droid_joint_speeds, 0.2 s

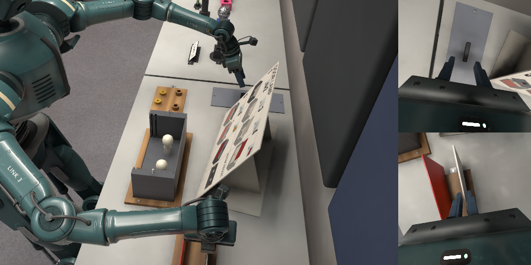R joints 68 38 -54 55 -97 94 -79, 586 -307 98, 0 35 -94, 100 0 0, 11. L joints 85 47 -95 59 -95 57 14, 654 400 88, 41 0 -91, 0 -100 0, 45. Torso joints 425. Base. Camera 573 -832 927, -4 74 -67, 99 10 5

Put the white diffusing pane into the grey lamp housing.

[0.00, 0.00, 0.00, 0.00, 0.00, 0.00, 0.00, 1.00, 0.00, 0.00, 0.00, 0.00, 0.00, 0.00, 0.00, 0.59, 0.000, 0.000, 0.000, 0.00]
